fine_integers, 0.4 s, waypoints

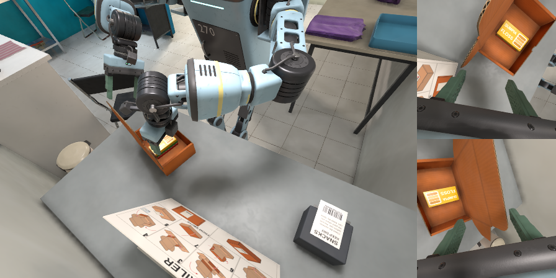R 570 -1 308, 56 9 -83, 83 -5 55, 80. L 583 215 245, 6 -22 -97, -94 -33 2, 72. Base. Camera 699 587 700, -37 -47 -80, -69 72 -11
56962,-116,30833,19370,19011,6794,7960,58273,21458,24487,24282,-17246,2671,7225,0,0,0

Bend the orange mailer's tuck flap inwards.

56966,-214,30798,19414,18976,6817,7960,63502,21745,24427,19998,-21060,2569,7225,-2,11,-1
